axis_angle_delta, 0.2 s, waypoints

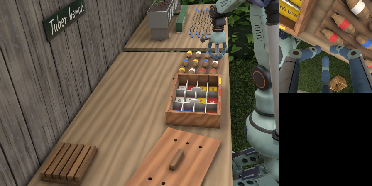R 242 -241 135, 0 2 -100, 19 -98 -2, 23, tips 0 -20 146, 17 10 146, -17 10 146. Base. Camera -45 1321 846, 39 -77 -50, -91 -40 -9

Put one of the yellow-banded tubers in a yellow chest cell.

position: 0.0 0.0 0.0; rotation: 0.68 -0.66 -0.33 0.1; gripper: 2.4; thumb: 0.0 0.0 0.0; index: 0.0 0.0 0.0; middle: 0.0 0.0 0.0
base: -0.3 -2.9 0.1
